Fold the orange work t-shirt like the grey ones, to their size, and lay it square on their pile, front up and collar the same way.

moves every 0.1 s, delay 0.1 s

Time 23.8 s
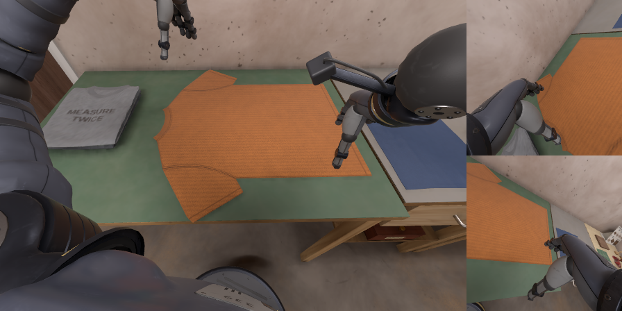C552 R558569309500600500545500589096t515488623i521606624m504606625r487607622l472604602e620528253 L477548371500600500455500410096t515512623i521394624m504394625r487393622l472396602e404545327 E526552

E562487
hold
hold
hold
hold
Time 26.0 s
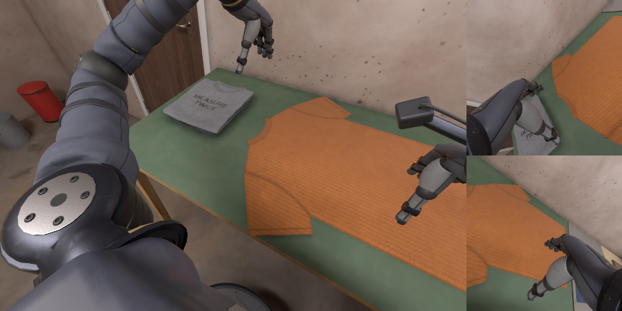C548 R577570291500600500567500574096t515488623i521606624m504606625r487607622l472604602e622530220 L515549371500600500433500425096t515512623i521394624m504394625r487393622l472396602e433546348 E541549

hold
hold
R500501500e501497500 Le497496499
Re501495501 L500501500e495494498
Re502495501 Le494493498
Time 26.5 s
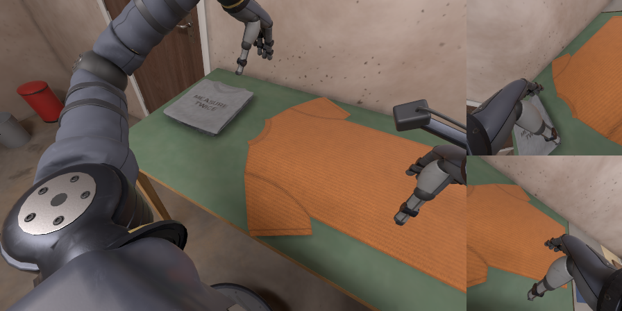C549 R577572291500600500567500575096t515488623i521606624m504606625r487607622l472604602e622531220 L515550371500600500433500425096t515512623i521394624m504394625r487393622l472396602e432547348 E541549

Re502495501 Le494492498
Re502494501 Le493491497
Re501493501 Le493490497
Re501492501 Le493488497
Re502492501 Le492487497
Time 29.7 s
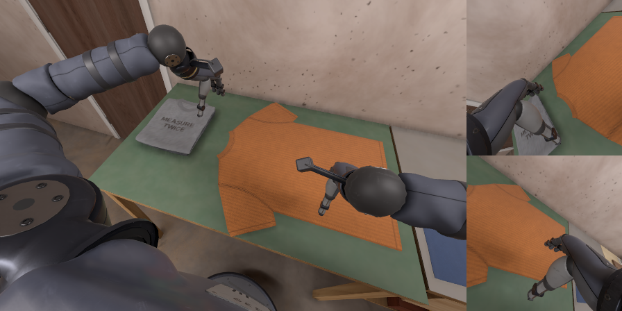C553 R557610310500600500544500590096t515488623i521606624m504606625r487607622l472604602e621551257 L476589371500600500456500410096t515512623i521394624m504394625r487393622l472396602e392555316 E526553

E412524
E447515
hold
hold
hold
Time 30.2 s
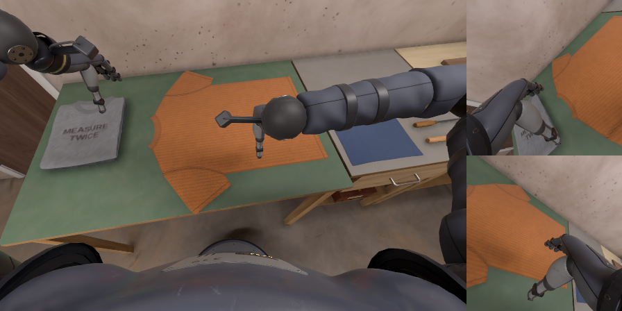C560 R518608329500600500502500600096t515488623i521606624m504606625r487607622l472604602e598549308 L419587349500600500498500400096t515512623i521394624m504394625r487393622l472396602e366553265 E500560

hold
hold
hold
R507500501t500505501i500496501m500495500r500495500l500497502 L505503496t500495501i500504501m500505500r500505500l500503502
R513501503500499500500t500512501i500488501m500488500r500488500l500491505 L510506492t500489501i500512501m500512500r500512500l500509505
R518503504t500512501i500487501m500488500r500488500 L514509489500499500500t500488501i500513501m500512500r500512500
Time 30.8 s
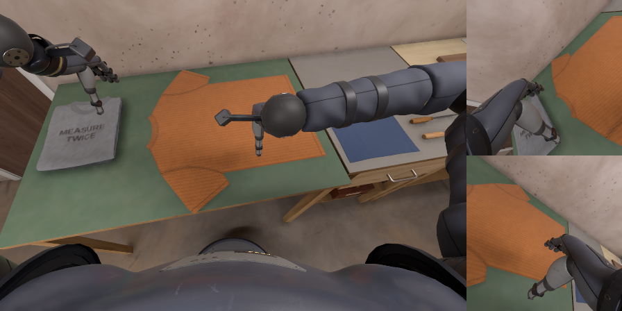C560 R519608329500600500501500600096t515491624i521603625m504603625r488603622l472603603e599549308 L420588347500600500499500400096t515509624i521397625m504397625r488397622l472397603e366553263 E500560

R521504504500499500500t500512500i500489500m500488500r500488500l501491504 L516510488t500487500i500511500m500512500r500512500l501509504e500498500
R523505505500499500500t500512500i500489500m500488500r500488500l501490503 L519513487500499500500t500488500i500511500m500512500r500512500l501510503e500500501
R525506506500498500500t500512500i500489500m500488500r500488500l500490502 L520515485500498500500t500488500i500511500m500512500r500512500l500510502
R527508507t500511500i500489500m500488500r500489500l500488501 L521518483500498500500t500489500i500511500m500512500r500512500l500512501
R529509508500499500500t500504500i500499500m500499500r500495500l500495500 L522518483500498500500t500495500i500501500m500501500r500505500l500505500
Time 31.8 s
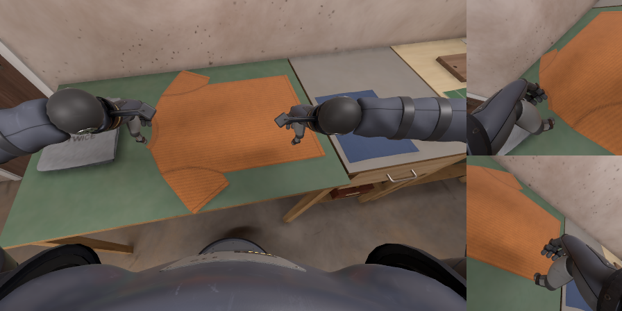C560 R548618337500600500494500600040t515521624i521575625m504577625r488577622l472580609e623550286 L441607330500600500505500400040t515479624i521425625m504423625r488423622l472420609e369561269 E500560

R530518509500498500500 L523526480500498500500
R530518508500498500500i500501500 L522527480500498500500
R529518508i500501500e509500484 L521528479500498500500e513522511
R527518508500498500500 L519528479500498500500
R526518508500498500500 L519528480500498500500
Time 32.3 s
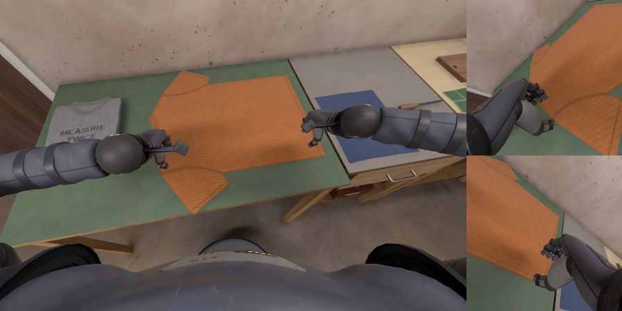C560 R565628341500600500491500600044t515517624i521576625m504577625r488577622l472580609e630552275 L453622318500600500509500400045t515483624i521423625m504423625r488423622l472420609e375573275 E500560

R525520507500498500500 L518528481500498500500
R523520507 L516527482500498500500
R521520507501499500500 L514527483
R519521506501498500500 L513527484500499500500e513520501
R517521506500498500500 L511525485500498500500
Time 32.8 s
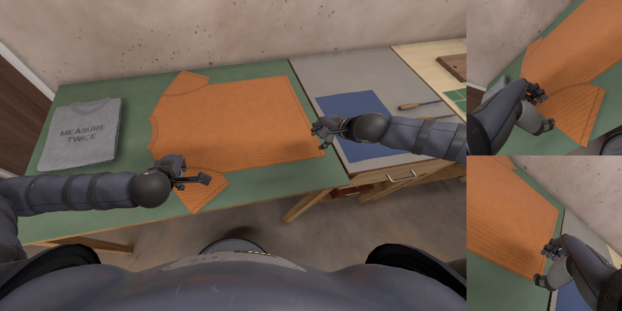C560 R578639345500600500487500599045t515517624i521577625m504577625r488577622l472580609e632554270 L462638308500600500513500401045t515483624i521423625m504423625r488423622l472420609e383587277 E500560

R515521505 L510523486
R513519504500499500500 L509522488499499500500
R511517504500498500500e498502504 L508520489499499500500
R509514504e498501504 L506516491500499500500
R507511503e498503503 L504512493
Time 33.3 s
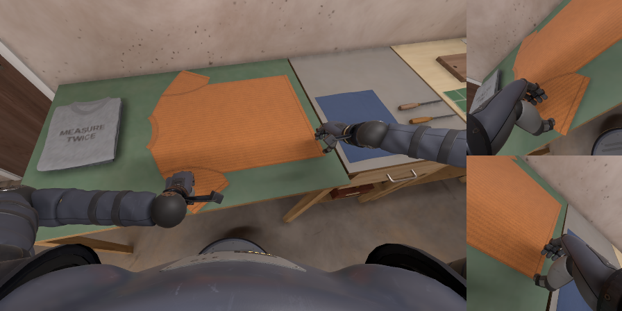C560 R585650348500600500484500599045t515517624i521577625m504577625r488577622l472580609e631557271 L467650301500600500515500401045t515483624i521423625m504423625r488423622l472420609e389596276 E500560

R504506501e499502501 L502507496
hold
hold
R500500500 L500500500
hold
R499503500 L500503501
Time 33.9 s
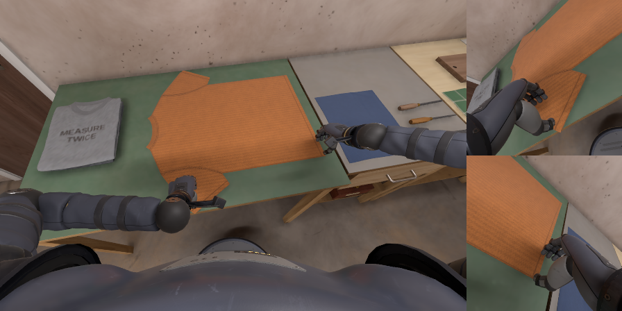C560 R587652348500600500484500599045t515517624i521577625m504577625r488577622l472580609e631558272 L468652300500600500516500401045t515483624i521423625m504423625r488423622l472420609e391598275 E500560

R499506501 L500506501
R499508501 L500508501
R498510502 L500510501
R498511501 L499511501
R498510501 L499510501
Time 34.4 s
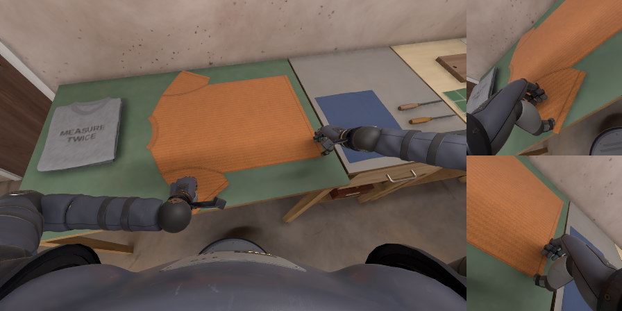C560 R586657349500600500484500599045t515517624i521577625m504577625r488577622l472580609e630560273 L468657300500600500516500401045t515483624i521423625m504423625r488423622l472420609e391599274 E500560

R499509501 L500509501
R499507501 L500507500
L500503500
hold
hold
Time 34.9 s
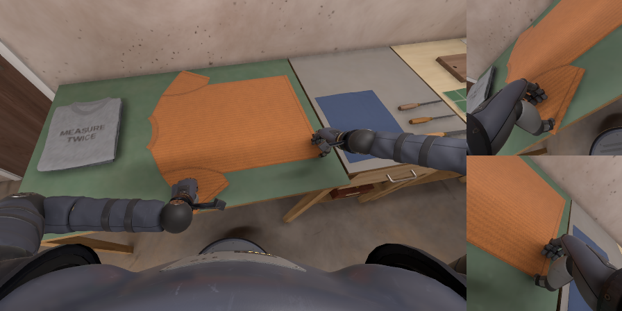C560 R586660349500600500484500599045t515517624i521577625m504577625r488577622l472580609e628563275 L468660300500600500516500401045t515483624i521423625m504423625r488423622l472420609e391600273 E500560

R500502500 L500502500
R500504500 L500504500
hold
hold
R500502501t500504500i500496500m500497500r500496500l500497500 L500501501t500496500i500504500m500503500r500504500l500503500
R500503502m500496500r500495500l500496500 L500502503m500504500r500505500l500504500
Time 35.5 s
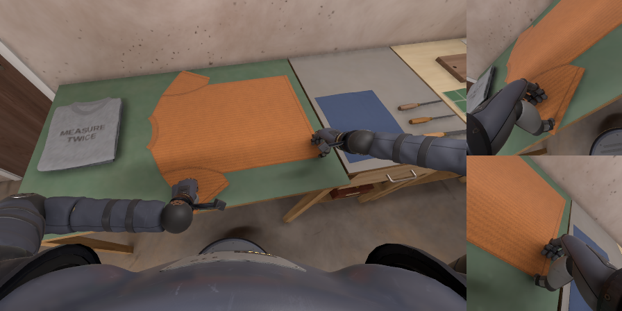C560 R586661350500600500484500599044t515517624i521577625m504577625r488577622l472580609e628563275 L468661301500600500516500401045t515483624i521423625m504423625r488423622l472420609e392600273 E500560

R499502503t500504500i500496500r500495500l500496500 L499502503t500496500i500504500m500504500r500505500l500504500e501499504
R500502502t500503500i500496500m500496500r500495500l500496500 L499502502t500497500i500504500m500504500r500505500l500504500e500498504
R500502502t500503501i500496501m500496501r500495500l500495500 L499502503t500497500i500504500m500504500r500505500l500505500
R500502503t500503500i500496500r500495500 L499502503t500497500i500504500m500504500r500505500
R500502503t500504500i500495500m500496501r500495500l500495500 L499502503t500496500i500504500m500504500r500505500l500505500
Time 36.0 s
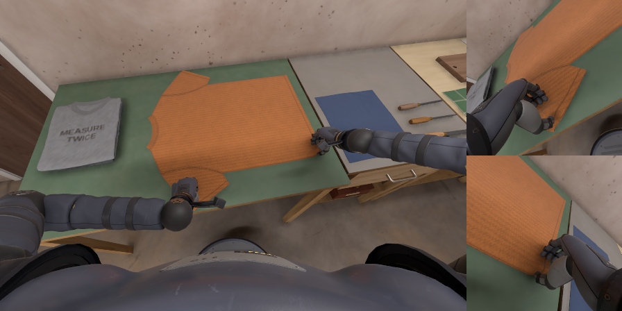C560 R585661351500600500484500599033t515522624i521571625m504571625r488570622l472573609e628563276 L468661302500600500516500401035t515479624i521429625m504429625r488431622l472427609e391599274 E500560

R500503502t500505500i500495500m500496500r500495500l500495500 L500502503i500504500m500504500r500505500l500505500
R500503502m500495500r500495500l500495500 L500502503t500496500i500504500m500504500r500505500l500505500
R500503502t499505500i500495500m500495500r500495500l500494500 L499502503t500496500i500504500m500504500r500505500l500506500
R500503502t499505500i500495500m500496500r500494500l500494500 L499502503t500496500i500504500m500504500r500505500l500506500
R500503502t500505500i500495500m500496500r500494500l500494500 L499502503t500496500i500504500m500504500r500505500l500506500
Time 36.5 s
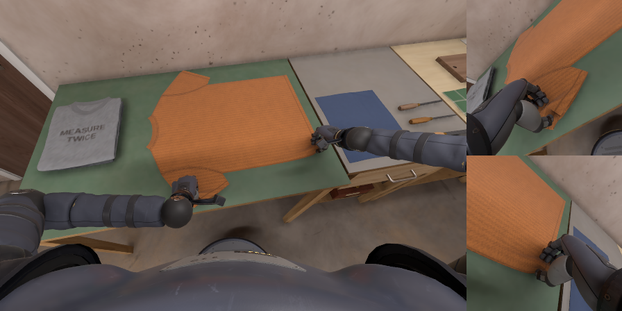C560 R585661353500600500484500599021t515528625i521564625m504564625r488562622l472565609e627564278 L468661304500600500516500401025t515474624i521435625m504435625r488438622l472435609e391599275 E500560

R500503502t500505500i500495500m500496500r500494500l501494500 L499502503t500495500i500504500m500504500r500505500l500506500
R500503502t500505500i500495500m500496501r500494500l501494500 L499502503t500495500i500504500m500504500r500505500l500506500
R500503502t500506500i500495500m500496501r500494500l500494500 L499502503t500495500i500504500m500504500r500505500l501506500
R500503501t500506500i500494500m500495500r500494500l500494500 L499502503t500495500i500504500m500504500r500506500l501506500
Rt500506500i500494500m500495500r500495499l500494500 Lt500495500i500504500m500504500r500506500l500506500
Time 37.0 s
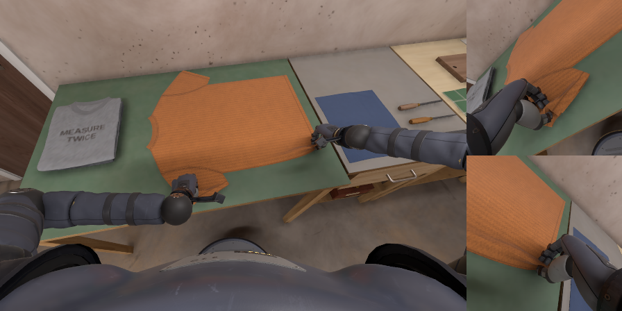C560 R585661355500600500484500599007t515535625i521557626m504557625r488552622l472555610e626564279 L467661305500600500516500401013t515469624i521441625m504441625r488446622l472444610e391599275 E500560

Rt500507499i500493499m500495500 Lt500494500i500504500m500504500r500505500l500505500
Rt500509499i500492498m500494500 Lt500494500i500504500m500504500
Rt500505499i500496499m500494499r500499500 Lt500494499i500505500m500504500
R501504499t500511496i500493497m500497498 Lt500493499i500505499m500504500
Rt502524491i499486495m501494496l500499500 Lt500493500i500506499m500505500
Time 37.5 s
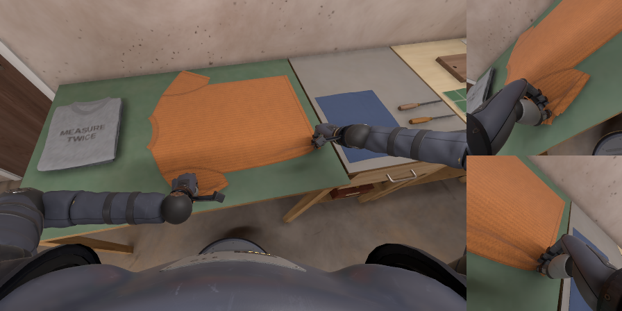C560 R585661355500600501484499599001t515537626i521553626m504552627r487547621l472550610e626563279 L467661306500600500516500401002t515463625i521446626m504446625r488453622l472451610e391598275 E500560

Rt503534485i498480492m501491495 Lt500497500i500506499m500505500
Rt504537483i497478491m501489495 Lt500498499m500506500
Lt501484495i499509497m500505498
Rt504537482 Lt503471489i498514494m501507496
R501501499 L500498500t504461482i498518491m501508494
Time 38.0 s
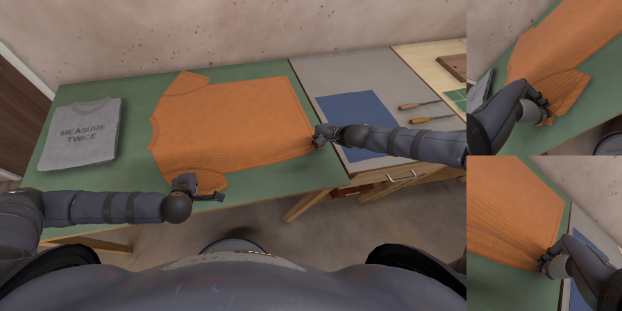C560 R585661355500600500484500599000t515537626i521552626m505552626r487547621l472549610e626563279 L467661306500600500516500401000t515464626i521449626m504450626r488453622l472451610e391598275 E500560

R501497499498500500500 L499489501499499500500
R500495500m500490495e499490505 L499482504498499500500
R500493502498500499500e498491506 L499480505i498521491m501509495
R499493503498500499500e499492504 L498482506499500500500
R499493503498500500500 L499482508499500499500
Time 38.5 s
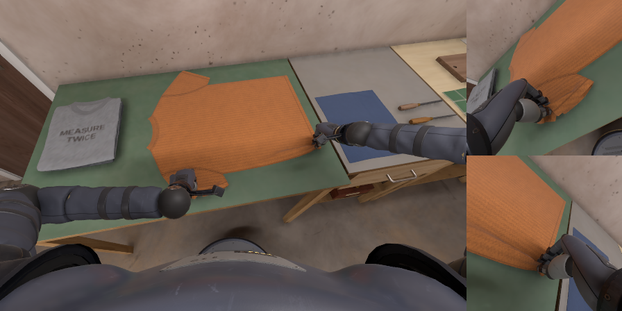C560 R585659355500600498484502599000t515538626i521552626m504552626r487547621l472549610e626561280 L467654307500600498516498401000t516459625i522446627m503450625r488453622l472451610e390596276 E500560

R499494504498500500500 L498482511498500500500
R500494505498500499500 L498483513498500500500
R500494505498500499500 L498484514e497488509
R499494506498500500500 L497484515499500500500
R499494507498500500500 L497485517498500500500
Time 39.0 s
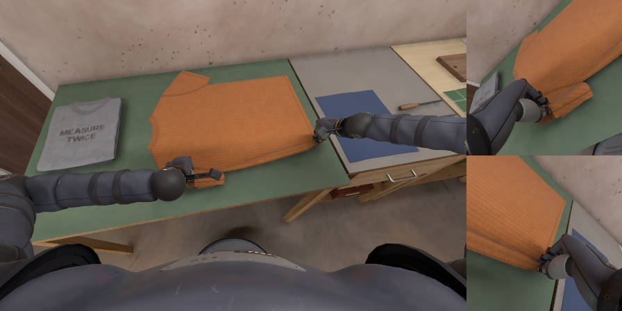C560 R584655357501600494484506599000t515538626i521552626m504551626r487547621l472549610e624557283 L466645313501600495516495401000t516459625i521446627m503450625r488453622l472451610e389591280 E500560

R499495506497500499500 L497486519498500499500
R499495507 L496486520498500499500
R498495508498500500500 L496487521
R499495508498500500500 L496489523499500500500
R499495508498500500500 L496489524499500500500
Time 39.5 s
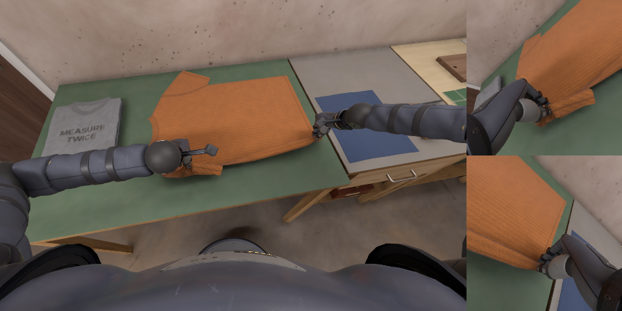C560 R584653361502599490484511598000t515538626i521552626m504551626r487547621l472549610e622554287 L464637323501600492516492402000t516459625i521446627m503450625r488453622l472451610e388586284 E500560

R498496509498500499500e495501506 L496491524499500500500e500489509
R498497509498500499500e496503504 L496492525499500500500
R499498508498500500500 L495493526498500500500
R498497509498500500500 L495494526
R499497510498500499500 L495495527499500499500
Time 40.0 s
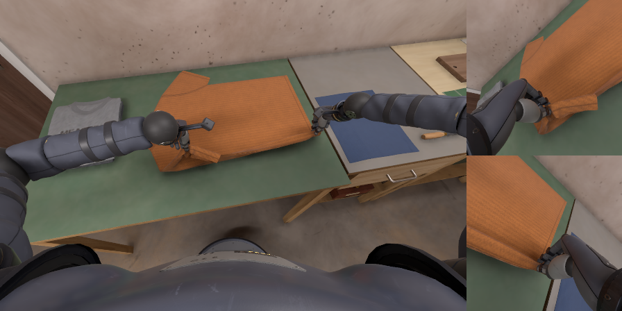C560 R583650365502599486484514598000t515538626i521552626m504551626r487547621l472549610e619554291 L462632337501599489516489402000t516459625i521446627m503450625r488453622l472451610e389581289 E500560

R499498509498500499500 L495496527499500499500
R498499509498500500500 L495498527499500500500
R498499510498500500500 L496500527499500500500
R499499508 L497500521499500500500
L498500509
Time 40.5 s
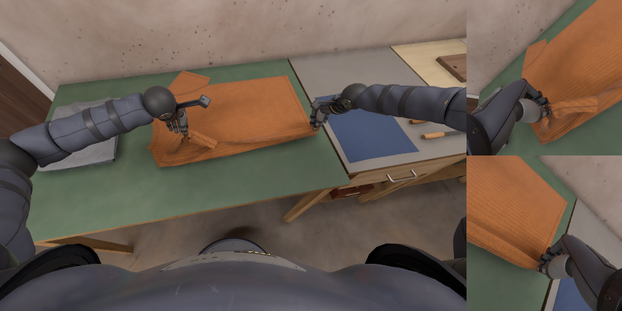C560 R582649370503598482484519597000t515538626i521552626m504551626r487547621l472549610e615554295 L460631352502599486516486402000t516459625i521446627m503450625r488453622l472451610e392579293 E500560

hold
hold
hold
R500500500499500500500 L500500500
hold
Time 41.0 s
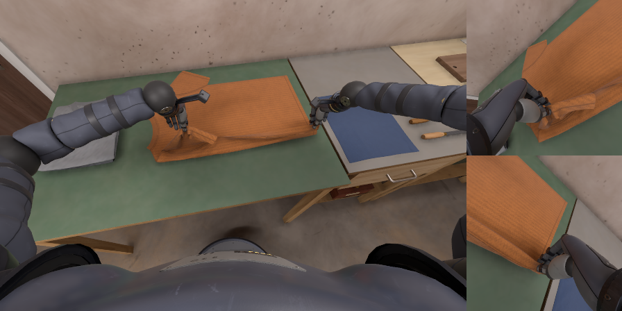C560 R582649371503598482484519597000t515538626i521552626m504551626r487547621l472549610e615554296 L459630354502599486516486402000t516459625i521446627m503450625r488453622l472451610e392579294 E500560

hold
hold
hold
hold
hold
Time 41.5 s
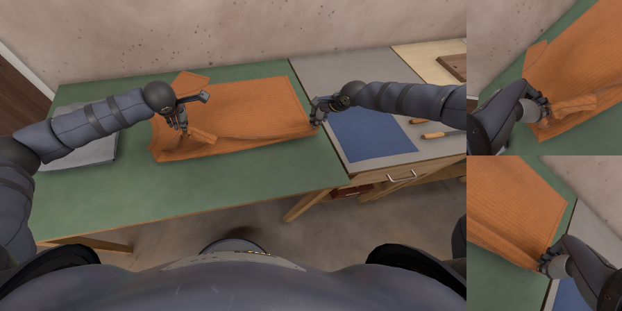C560 R582649371503598481484520597000t515538626i521552626m504551626r487547621l472549610e614555296 L459630354502599486516486402000t516459625i521446627m503450625r488453622l472451610e392579294 E500560

hold
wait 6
R499500504 L498501512499500500500
R498500508498500499500 L496503524
R498501510 L495504528498500499500e509496510
R498501510498500500500 L495506527e509496510
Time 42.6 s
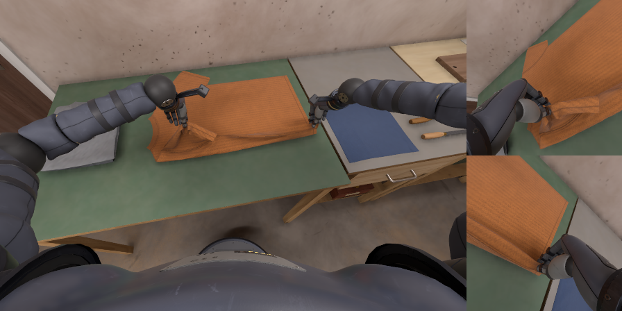C560 R582649373504598479485521596000t515538626i521552626m504551626r487547621l472549610e613555297 L458631361502599484516484403000t516459625i521446627m503450625r488453622l472451610e394579296 E500560

R499501509498500500500 L496507525499500500500
R499501508498500499500 L496508523499500500500
R499502508498500499500 L496509522499500500500
R499503508498500500500 L496511522499500500500
R498503507498500500500 L497512521499500499500
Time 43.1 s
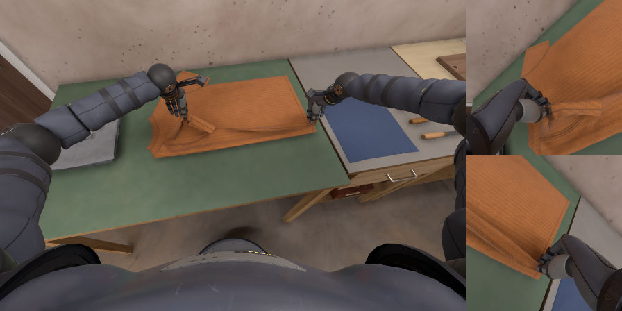C560 R581650378504597475485525596000t515538626i521552626m504551626r487547621l472549610e608558301 L456636374503598481516481403000t516459625i521446627m503450625r488453622l472451610e401578301 E500560

R499504506498500499500 L497512519499500499500
R499504506498500499500 L497513517499500500500
R499504506498500500500 L497515515499500500500
R499504505498500500500 L497516513499500500500
R499505503498500499500 L497517511499500500500
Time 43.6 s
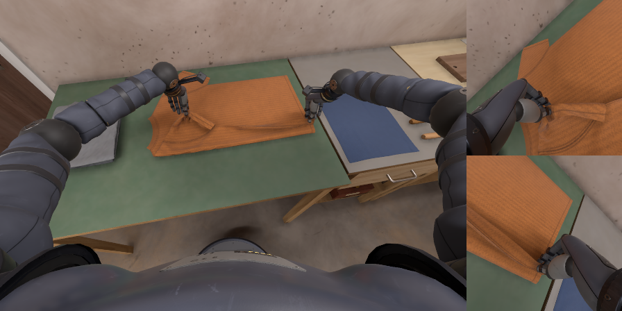C560 R580652381504596471485529594000t515538626i521552626m504551626r487547621l472549610e602561304 L454644384504598478515478404000t516459625i521446627m503450625r488453622l472451610e409580305 E500560

R499505503498500499500 L499517509498500500500
R500505503498500500500 L499518508
R499505502498500500500 L499518506499500500500
R500506501498500500500 L499517503499500500500
L500510502
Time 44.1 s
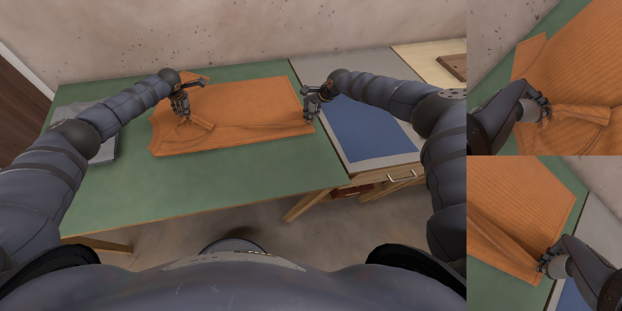C560 R580655383505594467485533593000t515538626i521552626m504551626r487547621l472549610e597565307 L454653388504597475515475404000t516459625i521446627m503450625r488453622l472451610e417583307 E500560

hold
hold
L500499499
hold
hold
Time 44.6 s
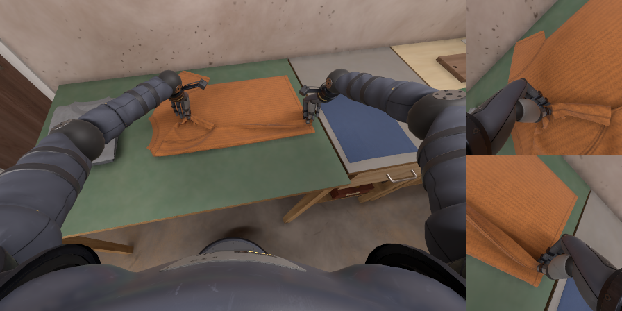C560 R580656383505594467485534593000t515538626i521552626m504551626r487547621l472549610e596566307 L454655389504597475515475404000t516459625i521446627m503450625r488453622l472451610e418584307 E500560

hold
R500500502502500500500t503533485i498482492m501493496r500502501l500502500 L500500502501500500500t503469485i498518492m501506497r500498500l499498500
R500500503504500500500t502515494i500497498m500505499r500508501l498510501 L500500503503500500500t501488494i499503498m501494500r500493500l498488501
R499500503504500501500t500490498i500516500m500516500r499527502l498522501 L500500504504500501500t500513499i500485499m501483500r499476501l498475501
R499500504504500501500t499478500i499521500m500520501r499528501l501527499 L499500504505500501500t499524500i499480499m501479501r499475500l500477500
R499500504505500501500t499474499i498520499m501515499r501516499e503497499 L499501504505500500500t500528500i499481499m500484500r501482500l501484499
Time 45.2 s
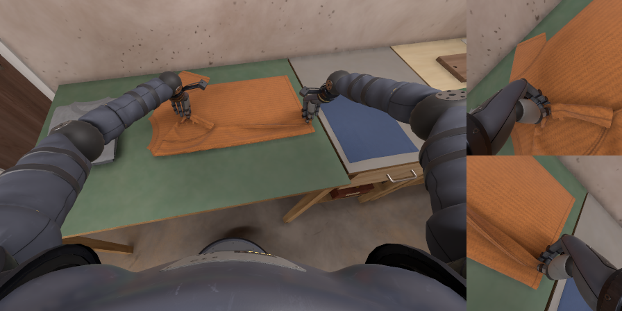C560 R580656384505596471485529594003t516539624i522556626m504558625r487558623l470559611e597566306 L453655390503598479515478404001t515459624i521443626m504443625r487444622l470439611e418584307 E500560

R499500503505500501500t500485500i499513499m500512499r501507498l502509499 L498501503504500501500t500515500i500488499m500487500r501491499l502492499
R499500503505500501500i500505499r501503499l500503500 L499500503504500501500i500495500m500493500r501495499l502495499
R499500503505500501500t500500501m500504500 L500500504504500500500i500499500l501497499
R500500504505500501500t500501500l500501500 L499501504504500501500
R499500504505500501500 L499500504504499501500e498498500
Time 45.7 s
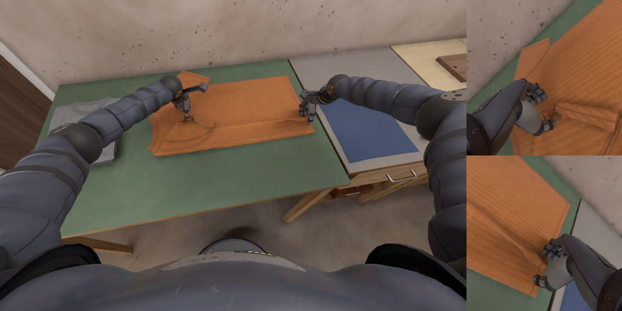C560 R579656386503598480484520597046t515516624i521577625m504577625r488577622l472579609e599565305 L453656392502599487515486402046t515484624i521423625m504423625r488423621l473421609e417585306 E500560

R499501503504500500500 L499500504504499500500
R499500504504500500500 L499500504504500501500
R499500504505500501500 L500501503504501501500
R500501503505500501500 L500500503505500501500
R500500503505500501500 L499500504504500501500
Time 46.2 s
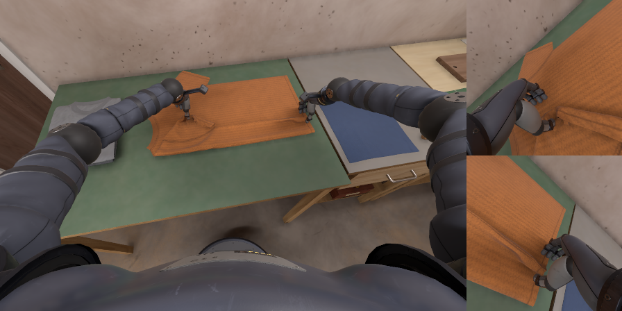C560 R579657389502599489484511598045t515517624i521577625m504577625r488577622l472579609e601565305 L453656395501600494516494401046t515484624i521423625m504423625r488423621l472420609e416585306 E500560

R499500503504500501500 L500500504504500500500
R500500502503500501500
hold
hold
hold
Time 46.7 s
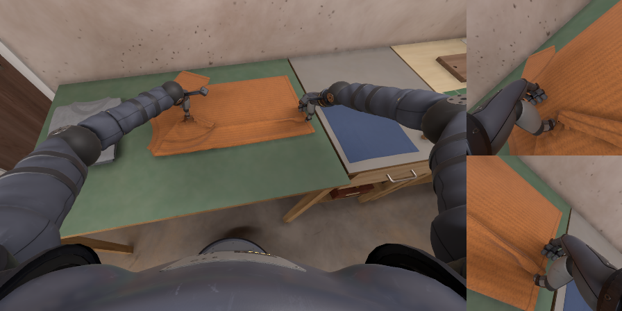C560 R579657391500600495484505599045t515517624i521577625m504577625r488577622l472579609e602565304 L452656397500600500516500401046t515484624i521423625m504423625r488423621l472420609e416586305 E500560

R500501500503500500500 L499502500504500501500
R500502500506500500500 L499503500508500502500
R500501500506500501500 L500504499509500502500
R500501500506500501500e503497499 L500503500508500501500
R500501502505500501500 L500501503506500501500
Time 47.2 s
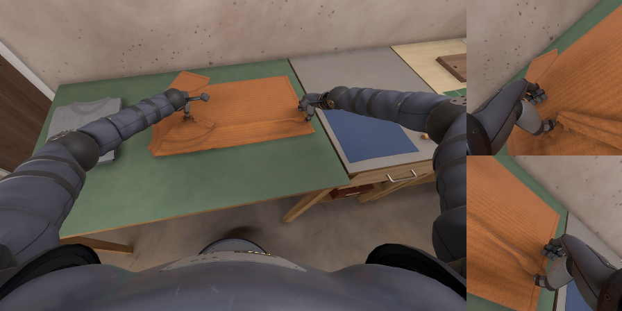C560 R579657391500600503484497599045t515517624i521577625m504577625r488577622l472579609e603565303 L452657397498599511516511402046t515484624i521423625m504423625r488423621l472420609e414588303 E500560

R499500505 L500500506
R499500506501500500500 L500500508502500500500
R499500507502500500500 L500500509502500500500
R498500506 L499500508502500500500
R498500506502500501500 L500499508502500500500
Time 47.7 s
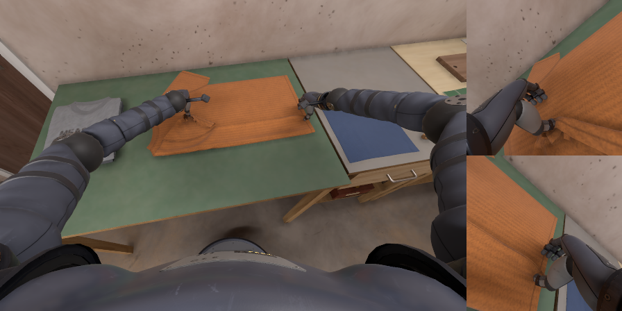C560 R578657394499600508484492598045t515517624i521577625m504577625r488577622l472579609e602565304 L452657401497599516516517403046t515484624i521423625m504423625r488423621l472420609e416589303 E500560

R499500506 L500499508502500501500
R500500506501500500500 L500499508502500501500
R499500506502500500500 L500500508502500500500
R498500506 L499500508502500500500
R499499506502500500500 L499500508503500501500
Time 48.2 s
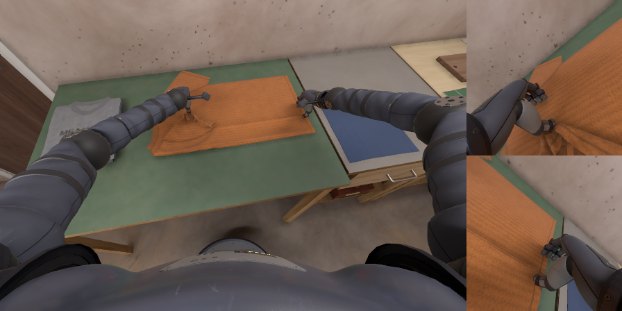C560 R578658397498599511484489598045t515517624i521577625m504577625r488577622l472579609e599567305 L452657406497598520516520403046t515484624i521423625m504423625r488423621l472420609e420589305 E500560

R499499507 L500499508
R499500506502500500500 L500499508502500500500
R499499506 L499498508502500500500
R499494506 L499494507
R499488506 L500488505e499492504
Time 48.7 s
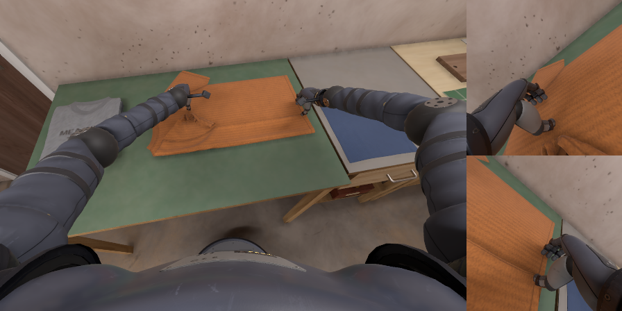C560 R577657401498599513484487598045t515517624i521577625m504577625r488577622l472579609e597569306 L452657410496597523516524404046t515484624i521423625m504423625r488423621l472420609e424589306 E500560

R499485505 L499485504e496491504
R499485505 L499486504e497493503
R499485506 L500486504e497493503
R500486505 L499487504
R500491503 L499492502
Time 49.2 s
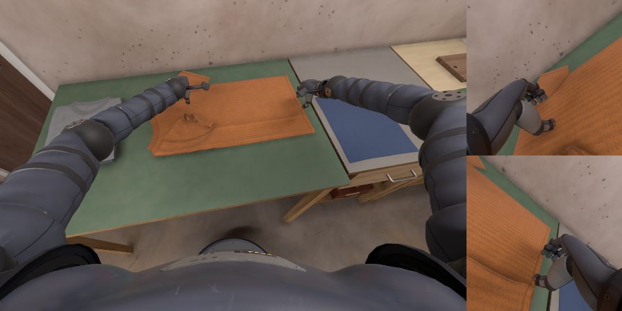C560 R577649404498599513484487598045t515517624i521577625m504577625r488577622l472579609e597566307 L452649413496597524516524404046t515484624i521423625m504423625r488423621l472420609e423585308 E500560

hold
L500499500
hold
L500500499
L500500494499501500500
L500500488498503500500
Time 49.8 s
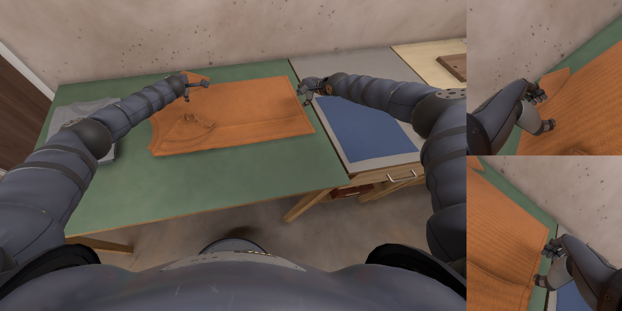C560 R577648405498599513484486598045t515517624i521577625m504577625r488577622l472579609e597565307 L451648413496597523515524404046t515484624i521423625m504423625r488423621l472420609e422584309 E500560

L500500483497505500500
L500500480496505500500
L501500477495506499500
L502500474494507499500
L502500472493508500500
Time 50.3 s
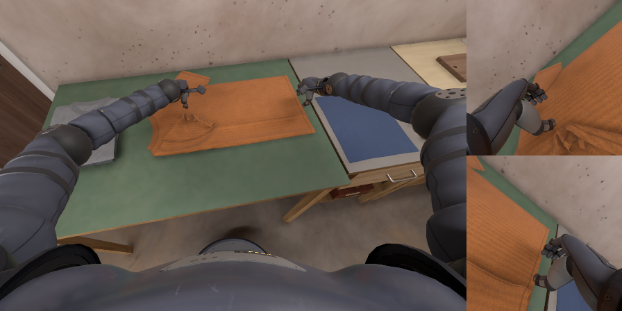C560 R577648405498599513484486598045t515517624i521577625m504577625r488577622l472579609e597565307 L452648402499599517506517402046t515484624i521423625m504423625r488423621l472420609e412584305 E500560

L502499471493508500500
L502499470493508500500e479492491
L503500469493508499500e480492491
L503502467493508500500e482494490
L503504465494507500500
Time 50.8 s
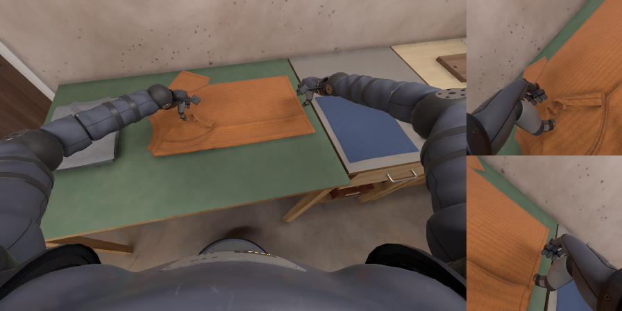C560 R577648405498599513484486598045t515517624i521577625m504577625r488577622l472579609e597565307 L453648385500600504491504401046t515484624i521423625m504423625r488423621l472420609e400581299 E500560

L503507466494506500500
L503510470494506501500
L503513479495506501500
L501514488496505500500
L501516496
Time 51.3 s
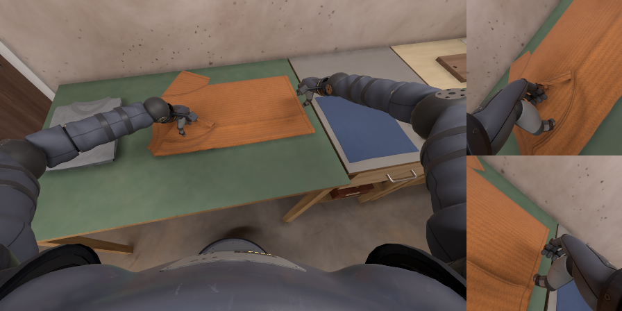C560 R577648405498599513484486598045t515517624i521577625m504577625r488577622l472579609e597565307 L454653369499600495479494402046t515484624i521423625m504423625r488423621l472420609e394581294 E500560

L501517502
L501512508
L500504512
L502499514501500500500
L501499514
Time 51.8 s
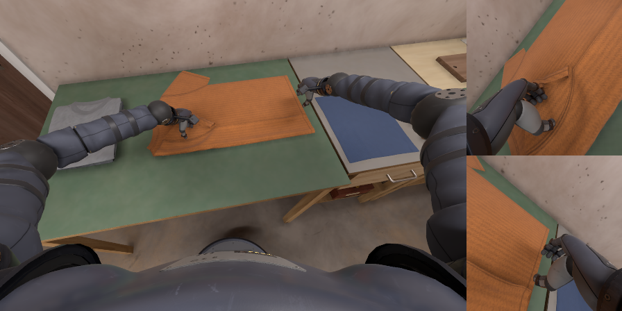C560 R577648405498599513484486598045t515517624i521577625m504577625r488577622l472579609e597565307 L455659372499600493478493403046t515484624i521423625m504423625r488423621l472420609e397584295 E500560

L501500513
L501500513
L501500513501500500500e508497508
L501499513
L501499513
